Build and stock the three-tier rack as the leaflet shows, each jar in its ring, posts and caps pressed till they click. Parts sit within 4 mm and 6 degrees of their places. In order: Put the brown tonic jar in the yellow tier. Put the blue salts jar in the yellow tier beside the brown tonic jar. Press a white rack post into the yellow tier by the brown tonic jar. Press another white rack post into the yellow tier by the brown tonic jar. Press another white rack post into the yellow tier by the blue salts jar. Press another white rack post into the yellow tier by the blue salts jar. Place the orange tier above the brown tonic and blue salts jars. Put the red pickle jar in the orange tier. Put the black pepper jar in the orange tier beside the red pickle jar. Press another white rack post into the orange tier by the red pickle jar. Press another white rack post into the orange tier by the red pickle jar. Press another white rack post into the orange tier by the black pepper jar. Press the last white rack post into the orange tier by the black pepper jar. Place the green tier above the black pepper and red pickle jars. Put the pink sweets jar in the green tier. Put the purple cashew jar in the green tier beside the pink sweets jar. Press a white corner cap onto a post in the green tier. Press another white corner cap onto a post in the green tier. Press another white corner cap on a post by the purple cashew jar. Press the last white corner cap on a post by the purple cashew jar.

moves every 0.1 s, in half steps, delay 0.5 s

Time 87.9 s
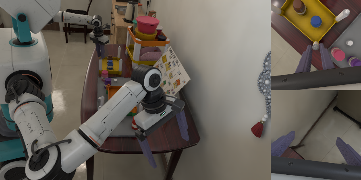C535 R542632356541591489424527441128e465609321 L461676589510598514582500443024e380609573

L531506380498464501500
L531510380498464501500
L531512382500464500500
L531512382500462500500e588492455
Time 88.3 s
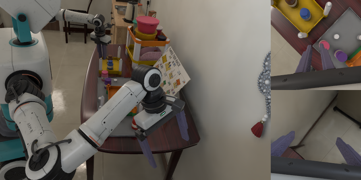C535 R542632355541591489424527441128e465609321 L467671567508598515588500452024e389605571

L531514380498464501500e587492447
L531516380497468499500
L527522392497472499500
L524524408499478498500
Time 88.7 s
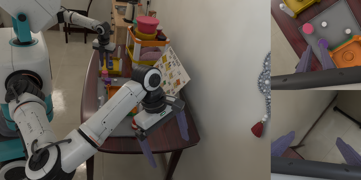C535 R542632356541591489424527441128e465608321 L474673541504598517597500477024e408604565

L516526434500486500500
L510524464500494500500
L505516485497498499500
hold
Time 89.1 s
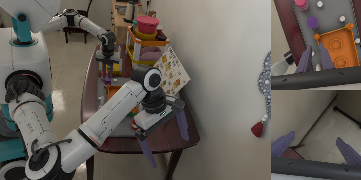C535 R542632355541591489424527441128e465608321 L480676515499598517600500502024e426604551

hold
hold
L501512502
L501526502
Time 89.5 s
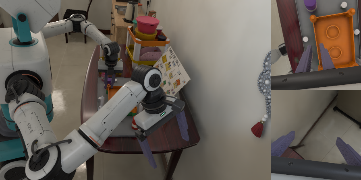C535 R542632355541591489424527441128e465608321 L483681502497598518599501512024e433606545

L501544502502498499500
L500558500
L500562500
L500560500
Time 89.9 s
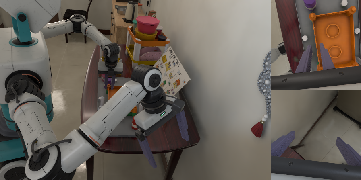C535 R542632355541591490424527441128e465608321 L483682502498599517599500512024e433607545

L500546500
L500530500500500500476
L500514500
hold
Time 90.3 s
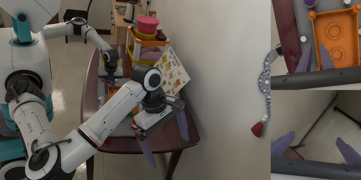C535 R542632355541591490424527441128e465608321 L483692503498598517599500513024e434613544

hold
L500496500
L500486500
L501470502
